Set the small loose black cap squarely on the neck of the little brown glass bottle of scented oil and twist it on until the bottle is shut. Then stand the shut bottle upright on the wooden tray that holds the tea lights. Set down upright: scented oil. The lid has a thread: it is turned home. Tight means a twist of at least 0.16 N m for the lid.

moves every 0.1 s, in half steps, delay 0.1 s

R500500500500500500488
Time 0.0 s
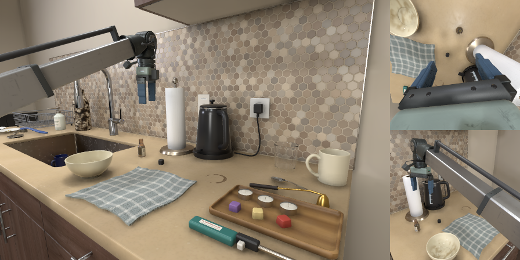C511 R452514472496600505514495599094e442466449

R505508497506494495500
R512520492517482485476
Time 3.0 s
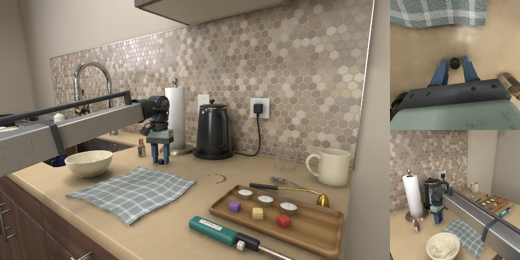C511 R465573458500600500404500526036e450519438

hold
hold
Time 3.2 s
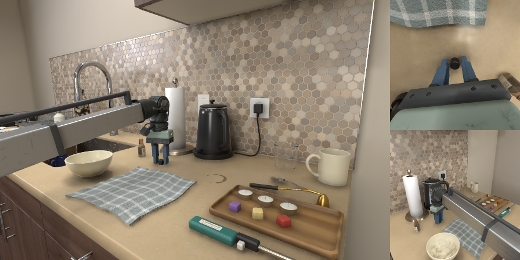C511 R465573458500600500404500526023e450519438

hold
hold
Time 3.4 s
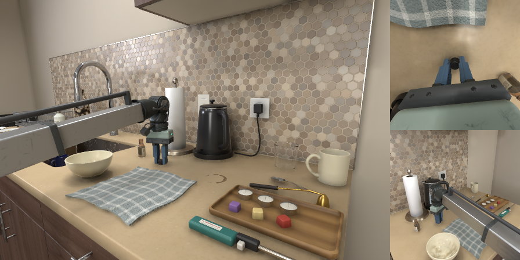C511 R465573458500600500404500526023e450519438

hold
R500478500500490500500
R498454501500478500500
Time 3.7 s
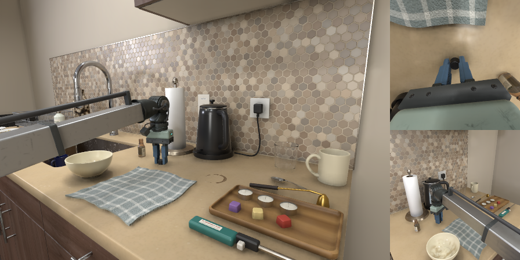C511 R465573458500600500403500526022e450518438

R495432504500464500500
R491420509500454500500
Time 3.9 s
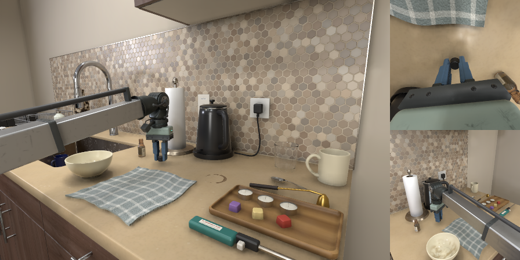C511 R465566458500600500401500515022e450512438

R485416514500444500500
R478424519500440500500
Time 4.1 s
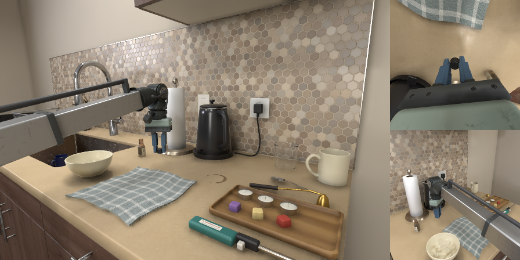C511 R463557459500600500400500496022e449503440

R471440527500436500500
R463452533500434500500
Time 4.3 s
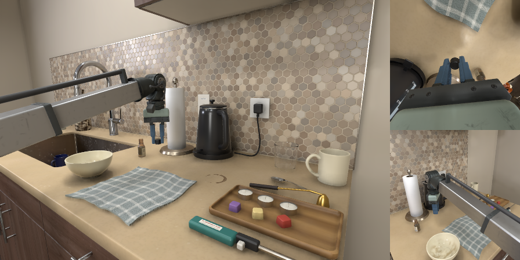C511 R461549462500600500404500473022e446496442

R458472538500436500500
R455484539500436500500
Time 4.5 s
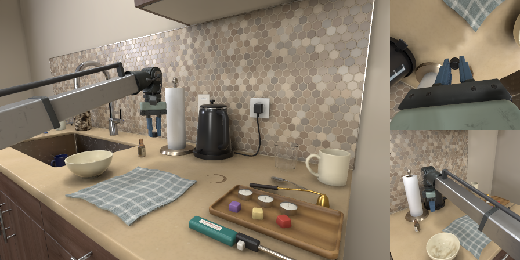C511 R457545465500600500413500450022e442493446

R450496544500434500500
R450500544500434500500
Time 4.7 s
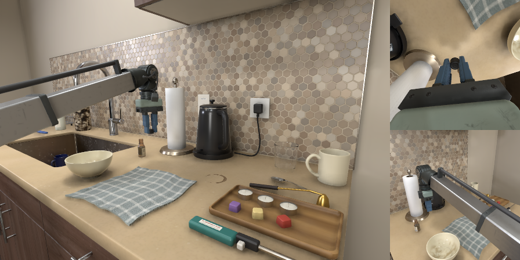C511 R451544470500600500428500430022e437493451

R452504543500436500500
R455508539500438500500
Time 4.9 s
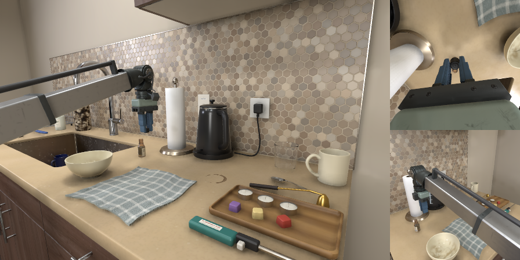C511 R446544475500600500447500415022e433493455

R459510535501442502500
R467512529501448502500
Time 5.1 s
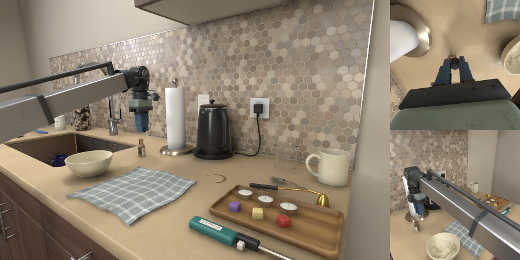C511 R441545479500600500468500405022e429494459

R480510518500464500500
R487508511500478500500
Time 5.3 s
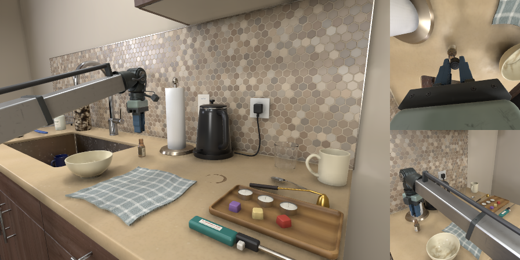C511 R438546482500600500486500401022e427495461

R492504506500488500500
R497504504500494500500
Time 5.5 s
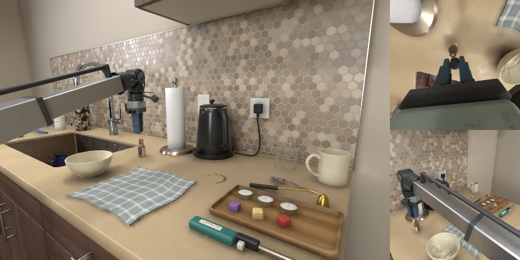C511 R437547483500600500493500400022e426495461

R499502503500496500500
hold
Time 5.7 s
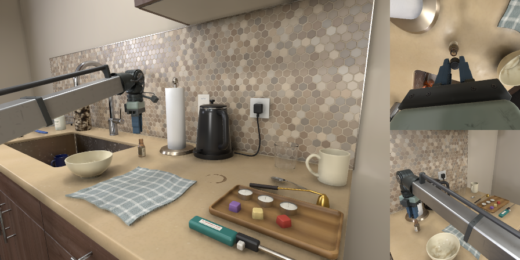C511 R437547483500600500494500400022e426496462

hold
hold
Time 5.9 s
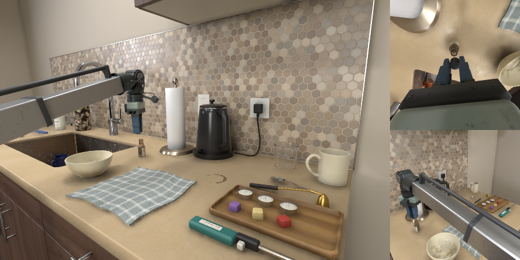C511 R437547483500600500495500400022e426496462

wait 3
R502502499
R504504500
R509506500
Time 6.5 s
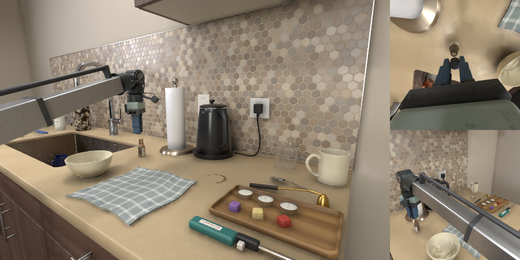C511 R437547483500600500495500400022e426496462

R509508500
R508508498
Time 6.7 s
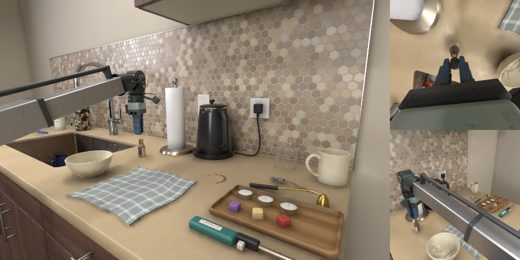C511 R438548483500600500495500400022e427497462

R506508499
R504510500
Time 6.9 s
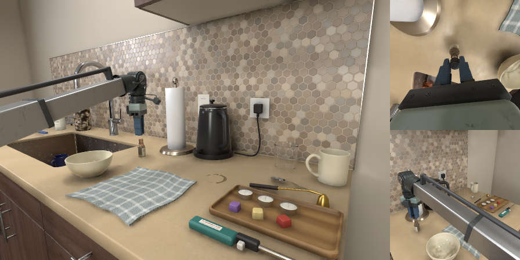C511 R439549483500600500495500400022e428498462

R503510501
R503510501
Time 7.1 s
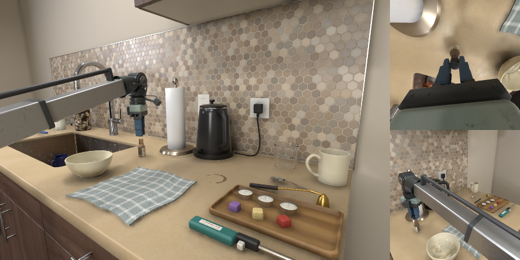C511 R439550483500600500495500400022e428499462

R502510499
R500510500
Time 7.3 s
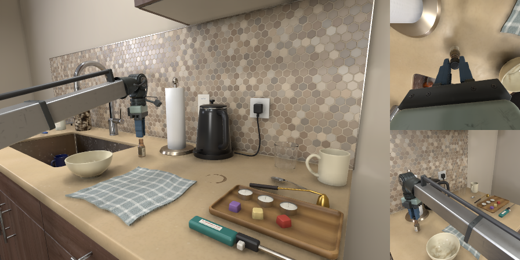C511 R440551483500600500495500400022e428500462

R500512500
R500512500
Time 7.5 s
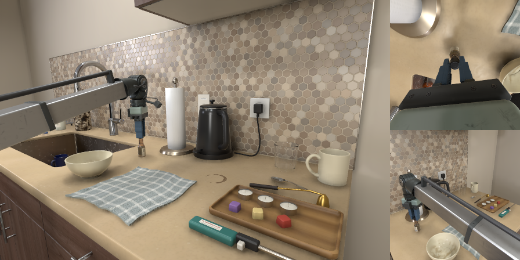C511 R440552483500600500495500400022e428500462

R500512500
R500512500
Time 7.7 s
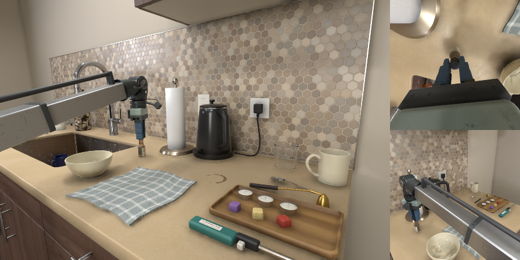C511 R440554483500600500495500400022e428502462

R500512500
R500512500
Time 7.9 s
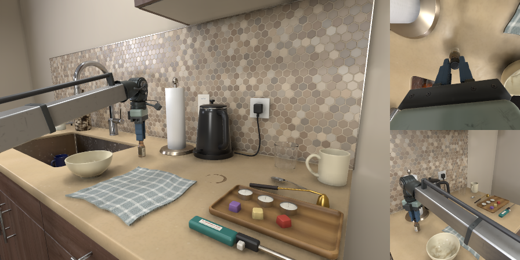C511 R440555483500600500495500400022e428503462

R500510500
R500500500
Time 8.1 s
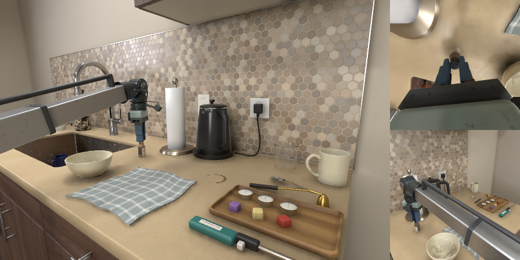C511 R440556483500600500495500400022e428504462

hold
hold
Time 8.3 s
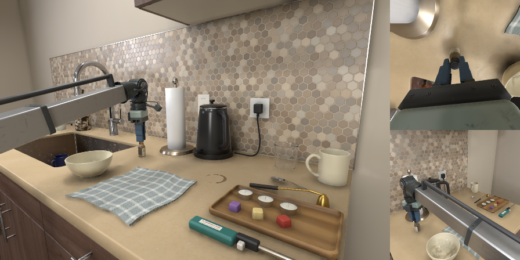C511 R440556483500600500495500400022e428504462

hold
hold
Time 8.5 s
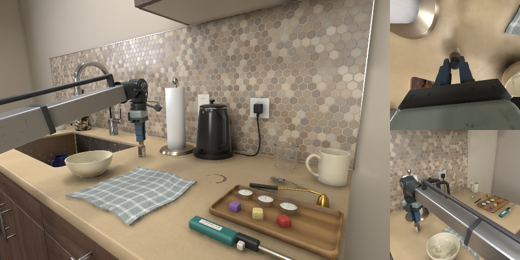C511 R440556483500600500495500400022e428504462

hold
hold
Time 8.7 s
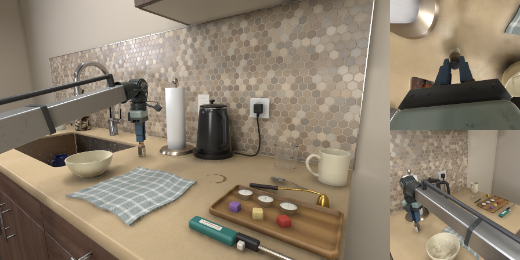C511 R440556483500600500495500400022e428504462

R500504500500514500500
R500510500500534500500
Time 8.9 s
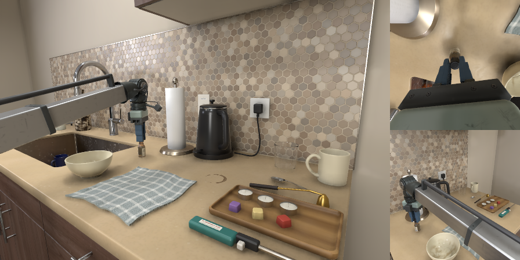C511 R440556483500600500491500400022e428504462

R500516500500552500500
R500522500500566500500
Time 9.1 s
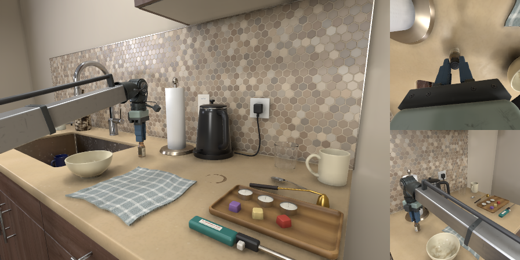C511 R440556483500600500473500404022e428504461

R500526500500572500500
R500530500500574500500
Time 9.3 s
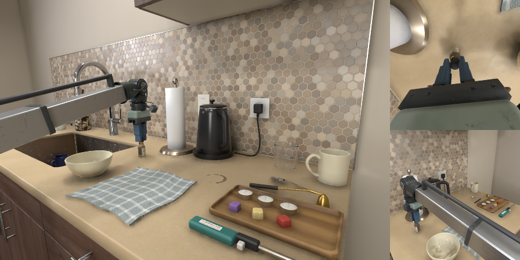C511 R440556483500600501454501411022e428504461

R501532502498576501500
R501532502498576501500
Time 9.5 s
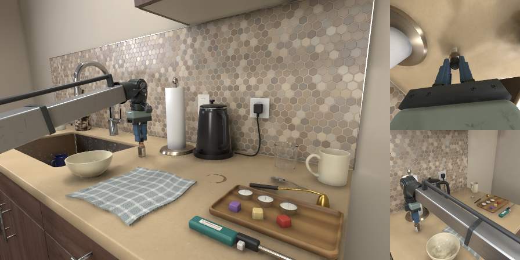C511 R440556483500600500427501432022e428504461

R500534500500576500500
R500534500500576500500
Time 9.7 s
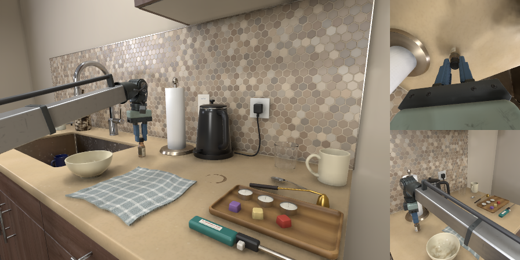C511 R439556483500600500411501455022e428504461

R501534502498576501500
R501534502498574501500
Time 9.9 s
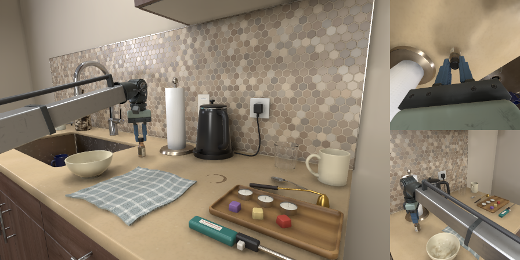C511 R440556483500600500402500481022e428504462

R500534500500576500500
R500534500500576500500
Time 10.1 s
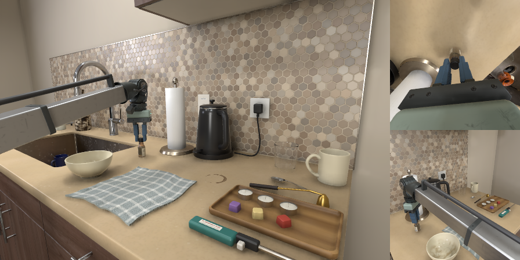C511 R439556483500600500400500509022e428504462

R501536502500574500500
R501536502500574500500
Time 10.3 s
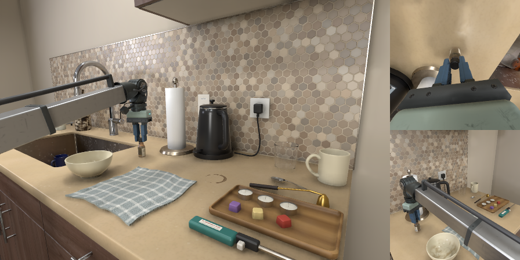C511 R439556483500600500407500536022e428504462

R501534502500576500500
R500534500500576500500
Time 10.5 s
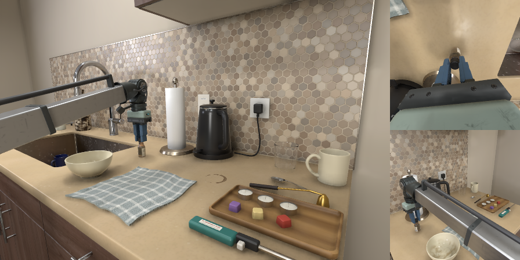C511 R439556483501600500420500560022e428504462

R500534500500576500500
R501534502500574500500
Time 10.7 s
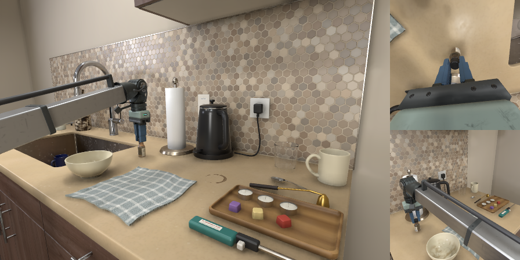C511 R439556483501600500440500580022e428504461

R501534502499574503500
R501534502499576503500
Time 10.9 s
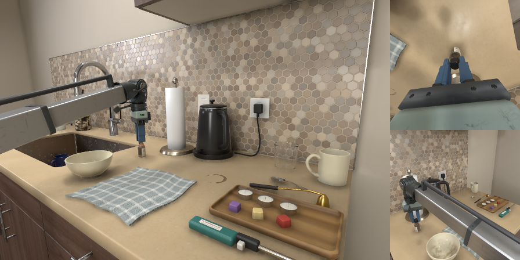C511 R439556483500600500464500593022e428504462

R500534500500574500500
R500536500500574500500
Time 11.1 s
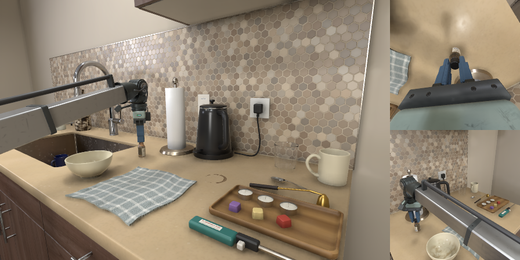C511 R439556483500600500491500600022e428505462

R500534500500574500500
R500534500498576501500
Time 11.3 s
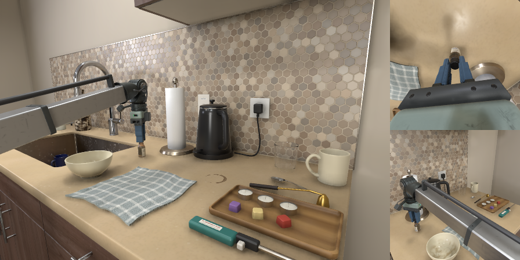C511 R439556483500600500518500598022e428505461

R500534500498576501500
R500534500500576500500
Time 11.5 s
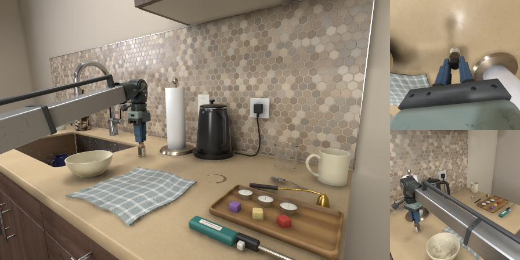C511 R439556483500600500538500592022e428505462

R500536500500576500500
R500534500498574501500
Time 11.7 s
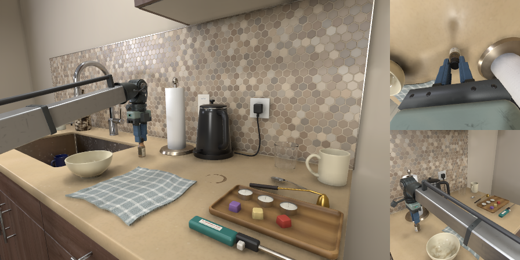C511 R439557483500600500568499573022e428505461

R501534502498574501500
R500534500500574500500
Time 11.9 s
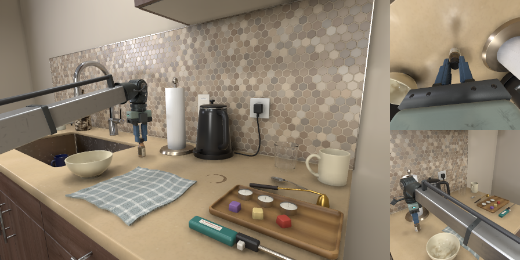C511 R439557483500600500585500552022e428505462

R500534500500576500500
R500534500500576500500
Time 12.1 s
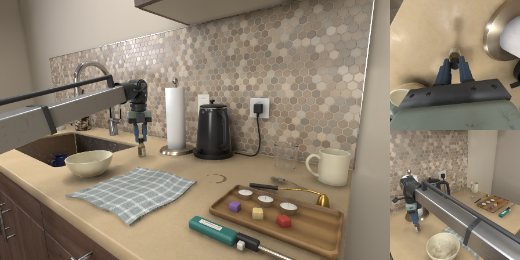C511 R439557483500600500596500526022e428505461

R501534502498574501500
R501536502498574501500
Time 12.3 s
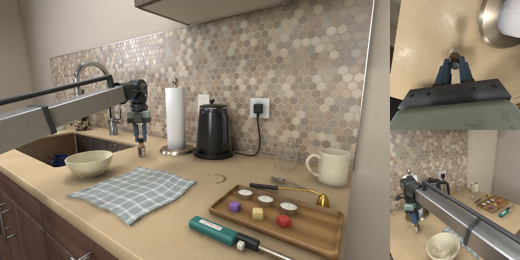C511 R439557483500600500600500500022e428505462

R501502502500494500500
hold
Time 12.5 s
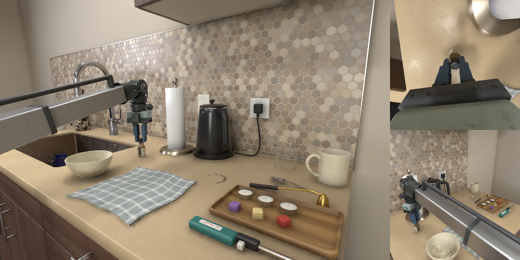C511 R440557483500600500600500495022e428504462

hold
hold
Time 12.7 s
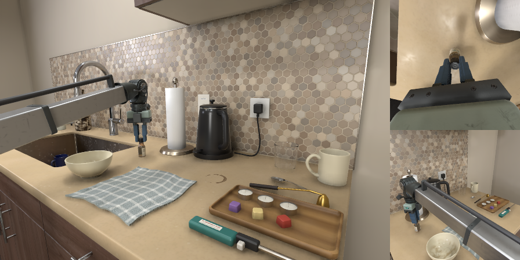C511 R440557483500600500600500503022e428505462

hold
R500482500502500499500
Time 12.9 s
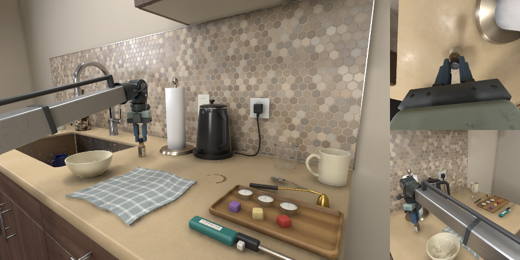C511 R440557483500600500600500503022e428505462

R504458498504500498500
R508428494509502496500
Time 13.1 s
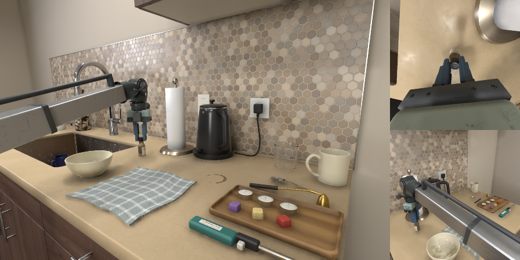C511 R440554483501600501600499503022e428504461

R518412487512504492500
R532408474517506490500
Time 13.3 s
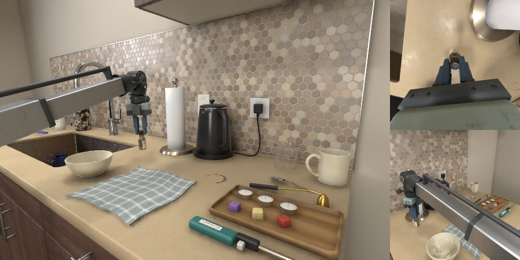C511 R441543482504600506600496501022e428492457

R549414459521508488500
R565432442524510484500
